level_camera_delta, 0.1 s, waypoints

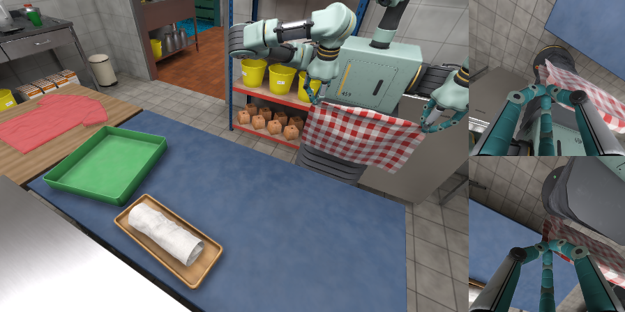R 284 380 682, 6 99 11, 87 0 -49, 3, tips 0 -5 147, 10 7 148, -9 7 147. L 579 379 521, 6 99 11, -86 11 -50, 4, tips 0 8 147, 7 -6 148, -11 -8 147. Base. Camera 647, 1 70 72, 100 -1 0

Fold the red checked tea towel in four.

R500533499497500501502t500515492i482489488m517489489 L499533499498500502499t500485492i480513487m517511489 B500500500
